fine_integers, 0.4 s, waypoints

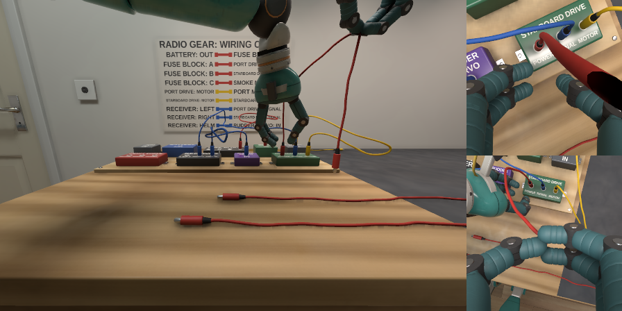R 485 -204 261, 40 13 -91, 27 -96 -2, 0, tips 0 -6 129, 12 3 130, -12 4 130. L 559 -115 84, 30 -25 -92, -48 -87 8, 23, tips 0 21 146, 12 -19 146, -12 -19 147. Base. Head 0 13. Camera 190 0 124, 98 0 -22, 0 -100 0
48521,-20399,26142,-29627,-3953,-6517,0,0,-646,12903,1151,278,12998,-1151,367,13029,55872,-11493,8356,28310,-7067,5320,2252,0,2066,14571,1151,-1894,14642,-1152,-1898,14662,0,0,0,3,2190

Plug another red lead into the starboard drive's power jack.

48517,-20397,26139,-29633,-3950,-6514,0,0,-250,12636,1151,57,12855,-1151,54,12852,55069,-11092,8855,28396,-7147,5225,2239,0,2066,14590,1151,-1882,14647,-1152,-1826,14598,0,23,1,-64,2169
